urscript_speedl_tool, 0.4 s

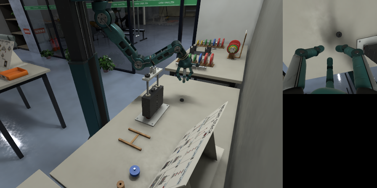R 279 492 1004, 0 100 -8, -96 -2 -28, 38, tips 0 -27 153, 23 14 152, -24 14 153. Base. Camera 636, -2 51 86, 100 4 0

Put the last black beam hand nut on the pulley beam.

speedl(in_tool([0.097, 0.058, 0.147, 0.03, -0.18, 0.10]), a=5)
rq_move(190)
set_thumb([0.000, 0.000, 0.000])
set_index([0.000, 0.000, 0.000])
set_middle([0.000, 0.000, 0.000])
set_base([0.000, 0.000, 0.000])
